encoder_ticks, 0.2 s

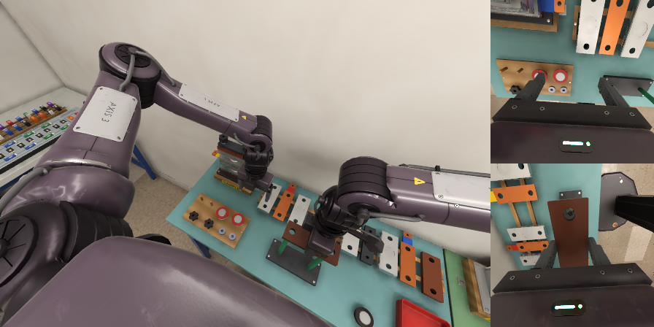R joints 104 22 -111 121 -70 3 97, 350 -48 251, 0 0 -100, -100 0 0, 55. L joints 103 36 -127 105 -59 2 -24, 448 179 184, 0 0 -100, -1 -100 0, 96. Torso joints 872. Base. Camera 124 38 778, 56 31 -77, 48 -88 0
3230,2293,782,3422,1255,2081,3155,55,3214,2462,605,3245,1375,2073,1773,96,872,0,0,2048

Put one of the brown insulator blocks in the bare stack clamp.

3225,2287,781,3416,1256,2077,3161,45,3192,2426,613,3211,1381,2075,1781,96,872,0,0,2048
